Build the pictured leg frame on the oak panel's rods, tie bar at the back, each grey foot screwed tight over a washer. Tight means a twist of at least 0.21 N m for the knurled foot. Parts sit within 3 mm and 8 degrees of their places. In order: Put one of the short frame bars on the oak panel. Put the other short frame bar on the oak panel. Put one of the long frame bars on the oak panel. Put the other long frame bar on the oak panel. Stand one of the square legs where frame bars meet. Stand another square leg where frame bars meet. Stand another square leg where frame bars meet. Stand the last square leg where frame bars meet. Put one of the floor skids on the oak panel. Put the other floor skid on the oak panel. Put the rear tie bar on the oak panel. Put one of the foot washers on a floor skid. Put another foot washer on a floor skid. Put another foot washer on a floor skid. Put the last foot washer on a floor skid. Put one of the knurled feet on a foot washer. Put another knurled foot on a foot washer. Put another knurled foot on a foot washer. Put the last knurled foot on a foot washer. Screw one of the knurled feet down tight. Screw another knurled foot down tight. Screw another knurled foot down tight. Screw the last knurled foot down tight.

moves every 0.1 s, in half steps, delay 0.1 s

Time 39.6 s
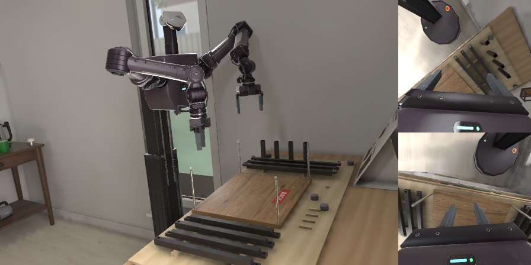C512 R495585579500600500527500596043e426491572 L558569661500600500598500522110e566466729

L492530512500510500500
L495514506
L498504504
hold
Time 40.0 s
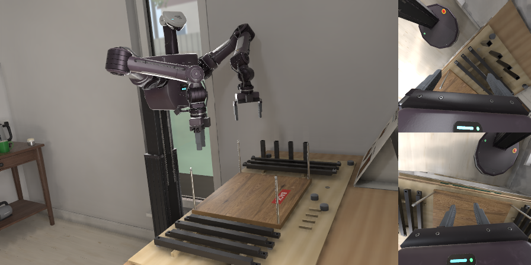C512 R495585579500600500527500596043e426491572 L557574662500600500599500515110e567468728

hold
hold
hold
L497498505
L499496506
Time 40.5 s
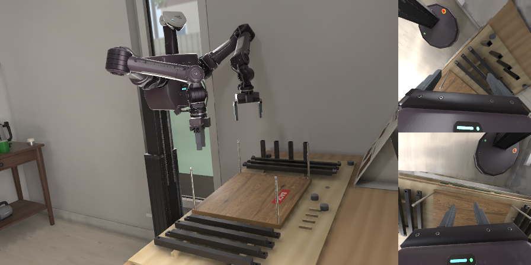C512 R495585579500600500527500596043e426491572 L557574663499600500599500516110e567468728

hold
hold
hold
B502497501
B508488504
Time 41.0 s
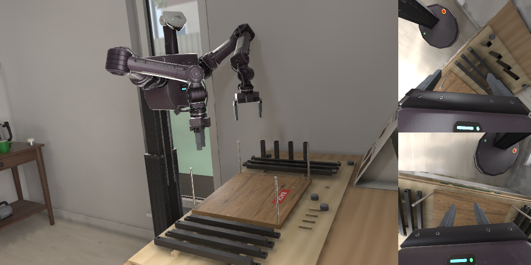C512 R495585579500600500527500596043e426491571 L557574663500600500599500516110e567468728

B516476507
B523464510
B528456513
R495504491500502500500 B531452514
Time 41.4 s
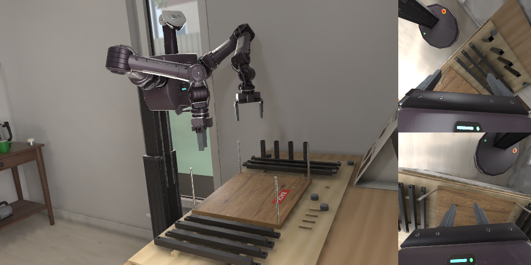C512 R498584567500600500524500597043e429491554 L557574652499600500598501518110e565468714

B531452514
B528457513
L497498512498500499500 B523465511
B516475507
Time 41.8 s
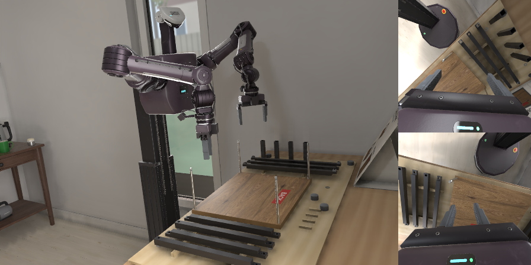C512 R502585542500600500521500598043e434491530 L558574630500600501598500522110e564468696

B508487504
R498496508
hold
hold
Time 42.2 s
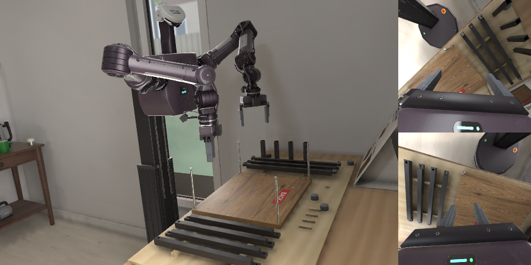C512 R503585538500600500520500598043e435491526 L558574626500600500597500523110e563468694

hold
hold
hold
hold
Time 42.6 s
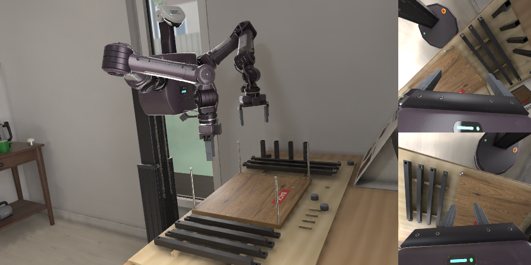C512 R504585538500600500520500598043e435491526 L558574626500600500597500523110e563468693

hold
hold
R499498502
R499506488500502500500
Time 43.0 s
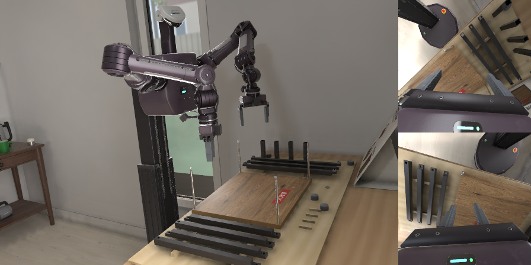C512 R503585538500600500520500598043e435491526 L558574627500600500597500523110e563468693

R497514474500504500500
R494522460500506500500
R493528448500510500500e494522495
R491536434500512500500e496530494
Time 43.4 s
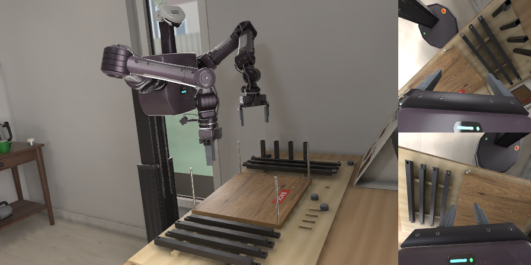C512 R503589531500600500524500597043e434495525 L558574626500600500597500523110e563468693

R490542421498514499500e503532495
R492544417498514499500e507530494
R492544417500514500500e511530494
R490544416498514499500
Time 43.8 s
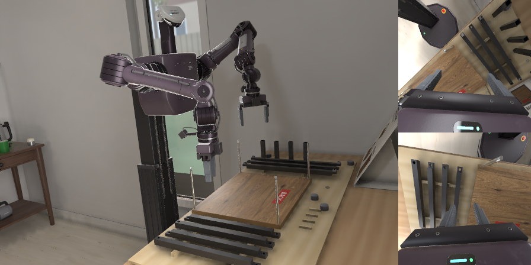C512 R501598513500600500534500594043e434502524 L558574626500600500597500523110e563468693

R490544416498514499500e524524496
R491544419498514499500e535526496
R492546421498514499500
R493544429498512499500
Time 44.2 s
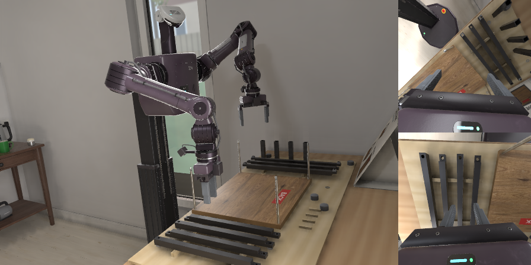C512 R499609494500600500544500590043e440507523 L558574626500600500597500523110e563468693

R494542438498510499500e546534497
R496538452498508499500
R495534467500506500500
R498524479498504499500
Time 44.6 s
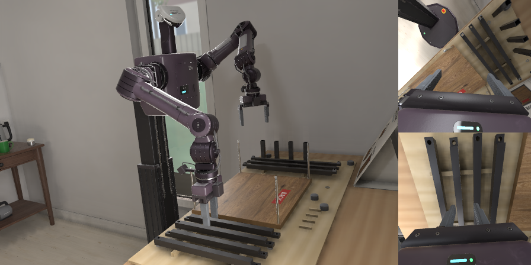C512 R498619481500600500550500586043e448513523 L558574626500600500597500523110e563468693

R496516489
R497508497
hold
hold
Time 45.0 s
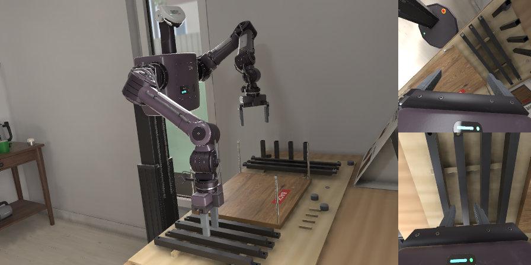C512 R498623478500600500551500586043e450515524 L558574626500600500597500523110e563468693

hold
hold
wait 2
R498506504500502500500
R498516504
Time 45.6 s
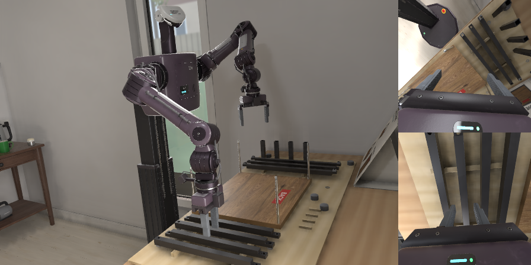C512 R498623478500600500552500585043e450515524 L558574626500600500597500523110e563468693

R499522502
R501524503
R498524504500500500500
R498524504
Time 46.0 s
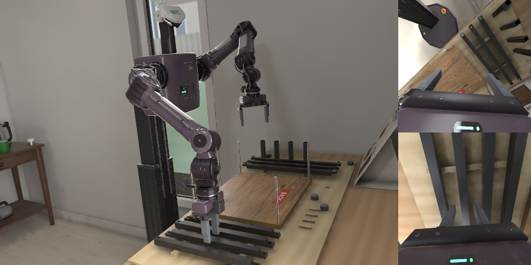C512 R498629478500600500552500585043e453519524 L558574626500600500597500523110e563468693

R499518502
R498512504
hold
hold
